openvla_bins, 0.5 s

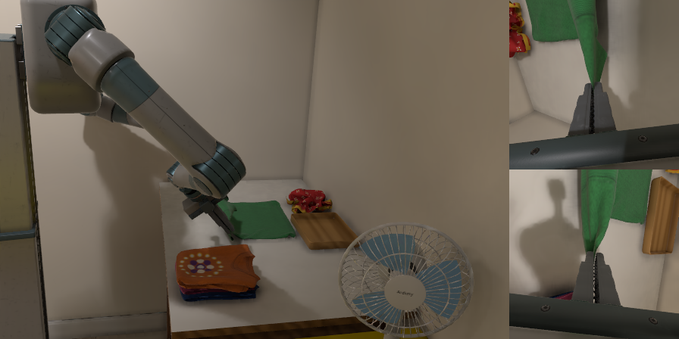R -81 185 1546, 49 67 55, 83 -55 -7, 3. L -183 26 2000, 54 75 38, -82 58 1, 3. Base. Camera 1539, 5 -95 -32

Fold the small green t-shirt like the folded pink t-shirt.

100 153 131 131 132 120 0 100 153 130 129 131 120 0 128 128 128
